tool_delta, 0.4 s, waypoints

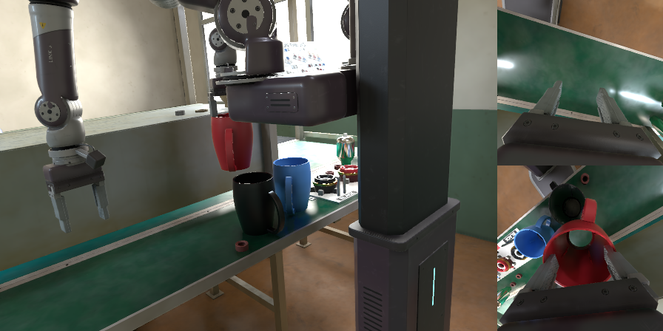R -63 129 1034, 0 100 0, -95 0 -31, 86. L -360 257 667, 1 100 0, -71 0 -71, 66. Base. Camera 1197, -2 25 97, 100 9 0

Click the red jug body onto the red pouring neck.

R474400499501500481502 L500500500 B500500500
